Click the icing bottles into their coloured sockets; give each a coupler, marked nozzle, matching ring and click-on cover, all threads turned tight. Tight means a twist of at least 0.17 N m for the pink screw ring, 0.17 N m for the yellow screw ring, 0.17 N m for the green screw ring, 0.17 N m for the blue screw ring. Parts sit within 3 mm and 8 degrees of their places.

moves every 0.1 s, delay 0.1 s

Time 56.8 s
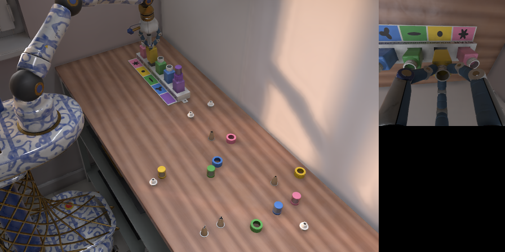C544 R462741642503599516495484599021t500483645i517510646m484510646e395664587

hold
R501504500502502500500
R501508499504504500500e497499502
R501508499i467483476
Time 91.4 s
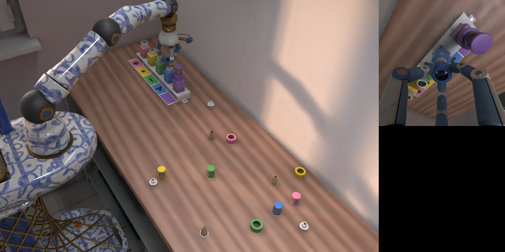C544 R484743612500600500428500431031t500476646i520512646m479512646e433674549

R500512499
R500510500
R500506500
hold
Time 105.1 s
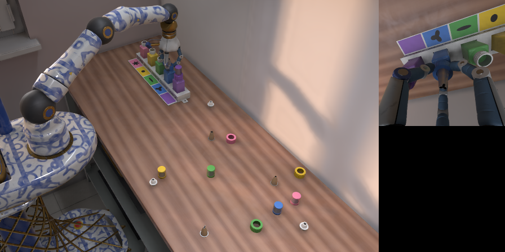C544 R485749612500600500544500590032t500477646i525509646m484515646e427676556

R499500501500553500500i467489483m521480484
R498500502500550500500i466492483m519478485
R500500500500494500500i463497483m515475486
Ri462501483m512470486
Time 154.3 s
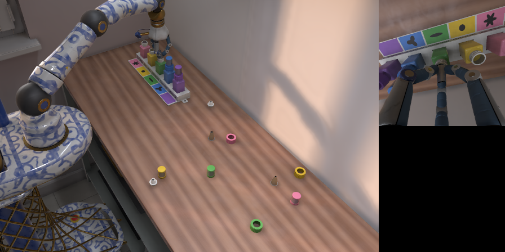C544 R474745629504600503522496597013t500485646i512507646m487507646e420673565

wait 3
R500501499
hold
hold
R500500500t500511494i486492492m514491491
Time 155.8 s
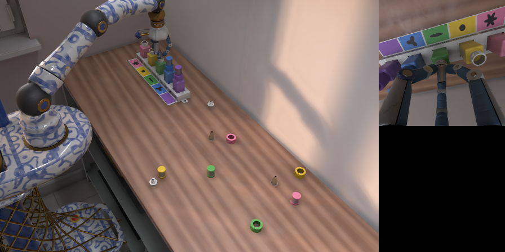C544 R474745629504600503522496597022t500481646i515509647m483509647e420673565

R500493499m498501500
R500482499i501501500
R503470494
R507462484e497483491
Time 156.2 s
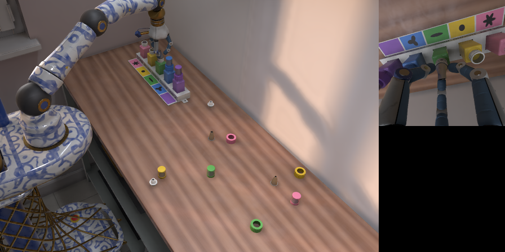C544 R474742629504600503522496597029t500478646i519511647m481511647e420672564

R511464470t500494500i505503500m495503500
R515475458t500490500i509505500m491505500
R519488450499500501500m492505500
R520497449
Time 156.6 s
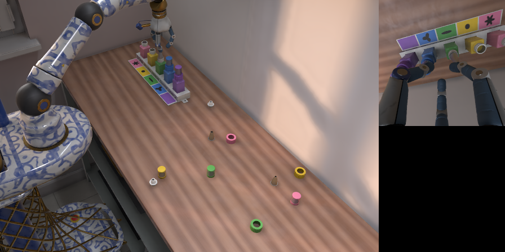C544 R478729618504600503522496597037t500473647i523513647m477513647e418662557

R520503449
R519507449
R520509448
R520510449
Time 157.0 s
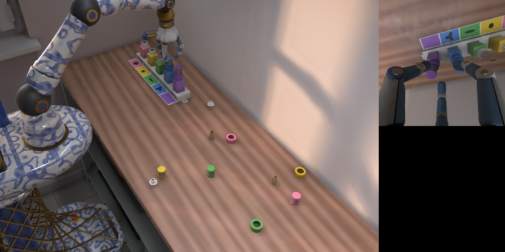C544 R485730596503600503522497598049t500468647i528516647m472516647e420652546

R519510450
R519510449
R519510449499501501500
R520511449
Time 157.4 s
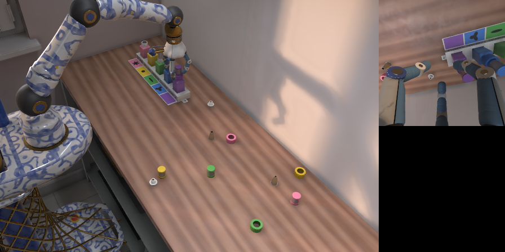C544 R494735571503600503522497598049t500468647i528516647m472516647e423648534

R520511449
R520510450
R519510450
R520511449
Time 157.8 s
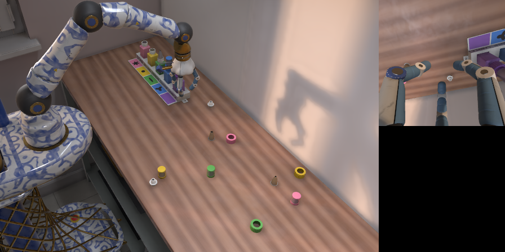C544 R500739552502600502522498597049t500468647i528516647m472516647e427648528

R520511449
R519510449
R519510450e515510484
R519511449499500500500e516512484
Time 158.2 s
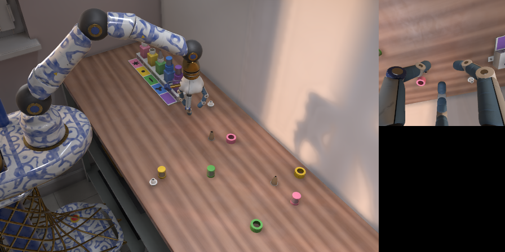C544 R508743531502600502522498597049t500468647i528516647m472516647e433650520

R520511449
R520510449
R520511449500500500500
R519511449
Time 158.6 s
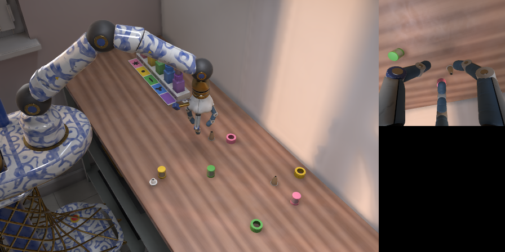C544 R516748509501600501522499597049t500468647i528516647m472516647e439656511

R519511448
R520511449499500500500
R520511449
R519511451
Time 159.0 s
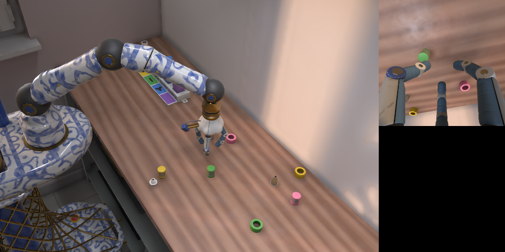C544 R523752487500600501522499597049t500468647i528516647m472516647e447666500

R516509456
R513507466
R508504479
R504502491
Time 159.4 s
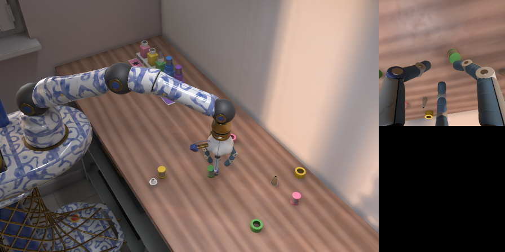C544 R530756469500600501522500597049t500468647i528516647m472516647e452680489

hold
hold
hold
hold
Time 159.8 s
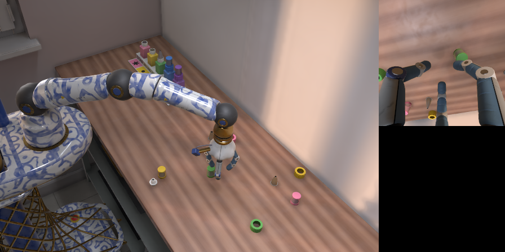C544 R531757467500600500522500597049t500468647i528516647m472516647e453682488

hold
hold
R500499500
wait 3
B500498500
B500491500
B500481500
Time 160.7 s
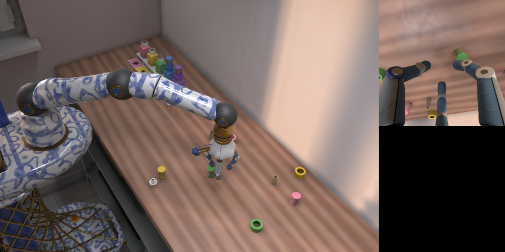C544 R531756467500600500522500597049t500468647i528516647m472516647e453682488

B500472500
B501464500
B501457500
B501452500
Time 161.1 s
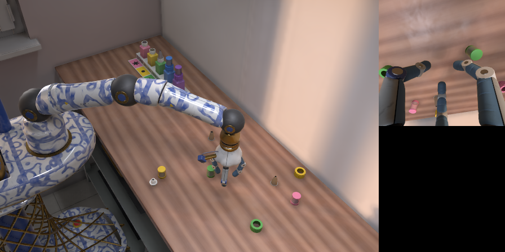C544 R537756456500600500522500597049t500468647i528516647m472516647e461682475

B500450500
B500449500
B500451500
B501454500
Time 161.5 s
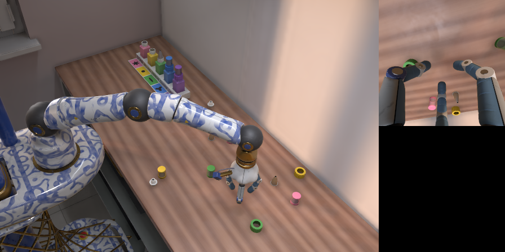C544 R547757440500600500522500597049t500468647i528516647m472516647e470682461

B501459500
B500466500
B500475500
B500485500
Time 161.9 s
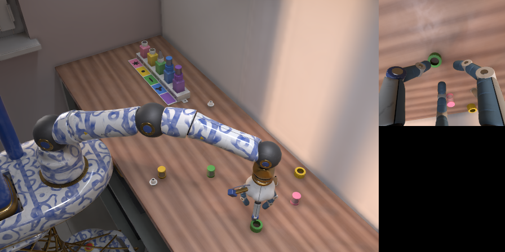C544 R557757425500600500522500597049t500468647i528516647m472516647e479682447

hold
hold
hold
hold
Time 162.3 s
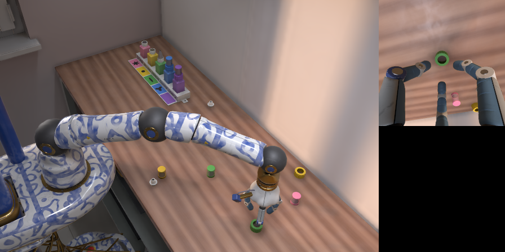C544 R558757422500600500522500597049t500468647i528516647m472516647e481682443

R500509500
R500518500
R501522500
R500520499
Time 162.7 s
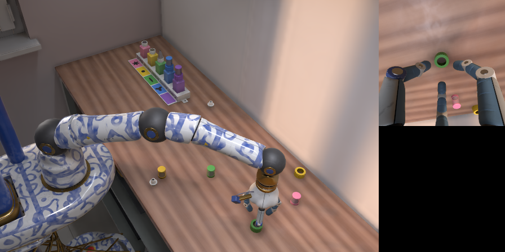C544 R558760422500600500522500597049t500468647i528516647m472516647e481684443

R500512500
hold
hold
hold
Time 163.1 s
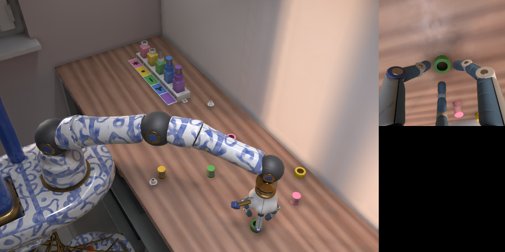C544 R559766422500600500522500597049t500468647i528516647m472516647e482686443

R499509500
R499518500t500503500i497498500m503498500
R500520500t500505500i495497500m505497500
R500513500
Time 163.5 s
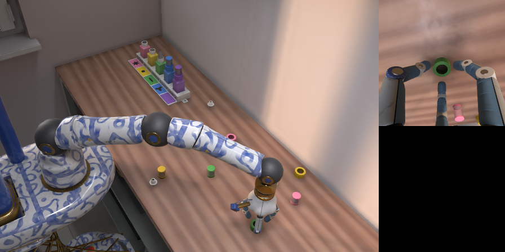C544 R558771422500600500522500597046t500469646i527516647m473516647e483689443

R500507500t500505500i495497500m505497500
Rt500505500i495497500m505497500
Rt500505500i495497500m505497500
Rt500503499i495497498m505497498
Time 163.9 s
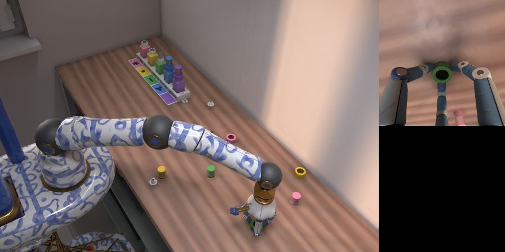C544 R558773422500600500522500597035t500475647i522513647m478513647e483689443

Rt500512495i484490492m517491492
Rt500520490i474485484m526485484
Rt500523488i471483481m529484481
Ri472484482
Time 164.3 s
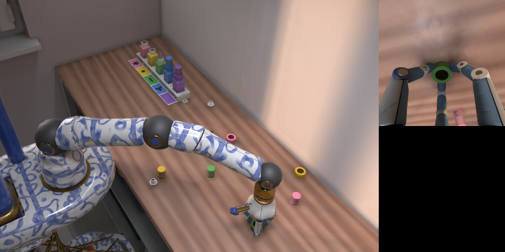C544 R558773422500600500522500597032t500476646i521512646m479512647e483689443

hold
hold
R499492502500496500500
R497485507500492500500
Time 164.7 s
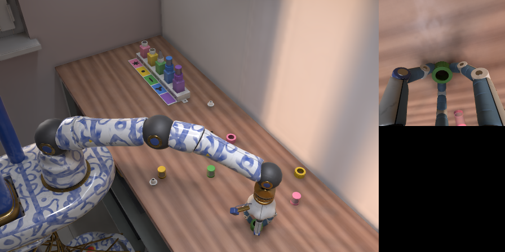C544 R558773422500600500522500597031t500477646i520512646m480512646e483689443

R493482519500487500500
R489481531500483500500
R486482538500481500500
R484483540500481500500
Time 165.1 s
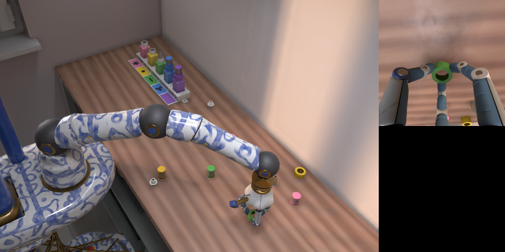C544 R556767429500600500505500600031t500477646i520512646m480512646e480680447

R484485541500481500500
R485485541500481501500
R485486541500481501500
R485486542500480500500
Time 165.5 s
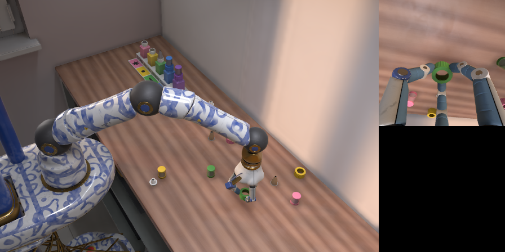C544 R550759449500600500474500597031t500477646i520512646m480512646e474665457

R484487542500481500500
R485487541500481501500
R485487542500481501500
R485487541501481500500
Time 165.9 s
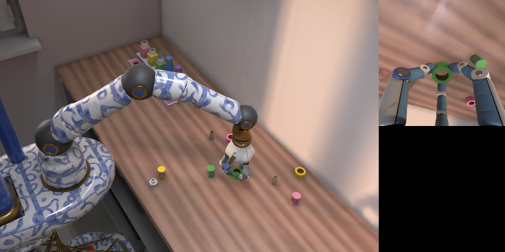C544 R544755464500600500451501587031t500477646i520512646m480512646e470659462

R484487541501481500500
R484487542500481501500
R485487541500481501500e490492517
R485487541500481500500
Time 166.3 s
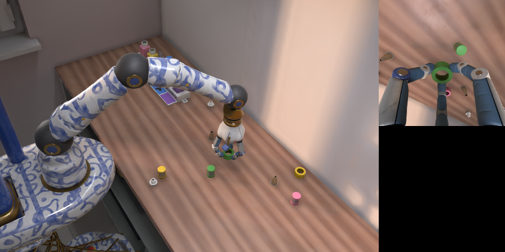C544 R538749482500600500429500570031t500477646i520512646m480512646e465654467

R484487542501481500500
R484487541501481500500
R485487541500481500500
R485487541500481500500
